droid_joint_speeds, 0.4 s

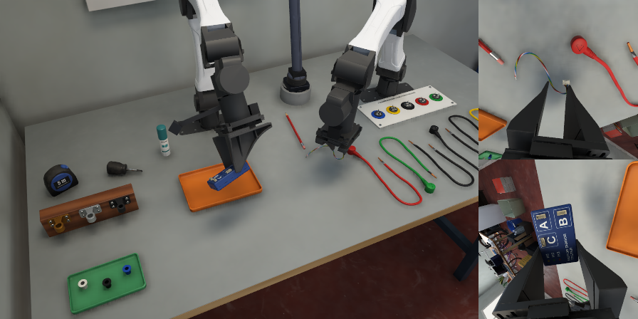R joints 0 -11 115 40 82 -101, 432 -319 166, 58 14 -80, -78 -19 -60, 54. L joints 49 34 76 64 90 1, 327 -1 50, 8 -8 -99, 74 67 1, 30. Camera 1023 -448 751, -71 17 -68, 26 97 -2

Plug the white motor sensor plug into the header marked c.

[0.00, 0.00, 0.00, 0.00, 0.00, 0.00, 0.41, 0.00, 0.26, -0.06, 0.00, 0.00, 0.00, 0.60]
